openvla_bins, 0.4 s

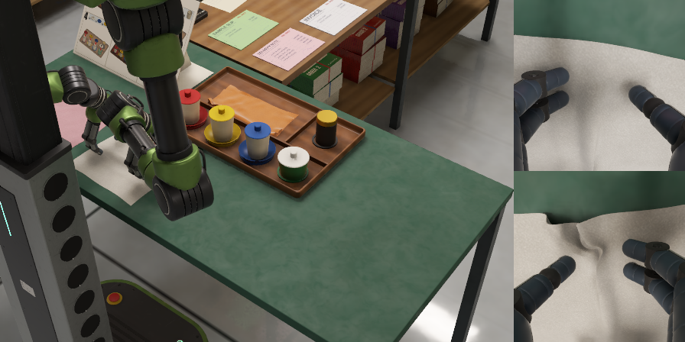R -278 -10 2014, 1 74 67, -66 51 -56, 42, tips 0 -30 146, 12 28 146, -12 29 146. L -403 -79 2106, 0 75 67, 66 -50 56, 53, tips 0 35 146, 12 -35 147, -12 -35 147. Base. Camera 2168, -1 -74 -67

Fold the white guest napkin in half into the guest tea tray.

129 129 131 128 128 128 89 128 128 128 128 128 128 128 128 128 128 129 129 128 128 128 109 128 128 128 128 128 128 128 128 128 128 128 128
